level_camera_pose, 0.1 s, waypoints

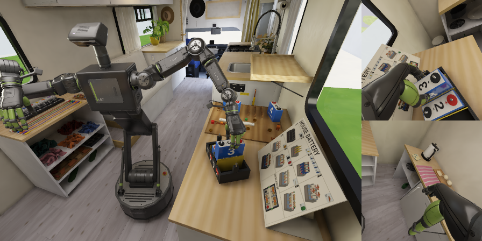R -663 344 573, -1 100 0, 33 0 -94, 96, tips 15 -12 123, 21 106 124, 4 106 125, -13 107 122, -28 104 102. L 204 545 594, -2 100 -1, -18 0 98, 42, tips 14 -19 124, 24 -75 126, 7 -76 126, -10 -43 56, -22 -41 51. Base. Camera 726, -4 56 83, 100 7 0
R334586393499600500533500406096t500500500i500500500m500500500r500500500l500500500 L551636399498600499482500598042t500500500i500500500m500500500r500500500l500500500 B500500500

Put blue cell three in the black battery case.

L551636399496600499482501598027t504462487i498522495m500520493l501501501 B500501500
